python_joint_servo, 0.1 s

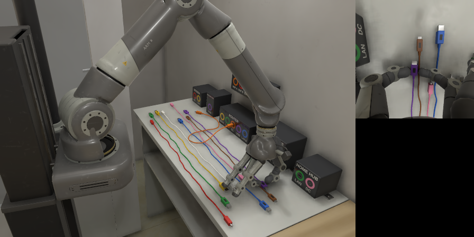R joints -19 42 -25 106 -2 42 155, 583 -61 11, -2 -20 -98, -99 -12 5, 18, tips 0 -22 158, 30 125 157, 0 20 160, -30 126 156. Torso joints 703. Camera 123 -699 648, 22 85 -47, 97 -25 0
arm.servo_j([-0.340, 0.736, -0.441, 1.859, -0.032, 0.727, 2.698])
arm.gripper.move(0.018)
arm.move_thumb(0.000, -0.022, 0.158)
arm.move_index(0.030, 0.125, 0.157)
arm.move_middle(0.000, 0.020, 0.160)
arm.move_ring(-0.030, 0.126, 0.156)
torso.move(0.703)

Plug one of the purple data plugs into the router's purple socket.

arm.servo_j([-0.342, 0.734, -0.441, 1.867, -0.028, 0.712, 2.702])
arm.gripper.move(0.016)
arm.move_thumb(0.000, -0.020, 0.158)
arm.move_index(0.030, 0.124, 0.157)
arm.move_middle(0.000, 0.017, 0.160)
arm.move_ring(-0.030, 0.124, 0.157)
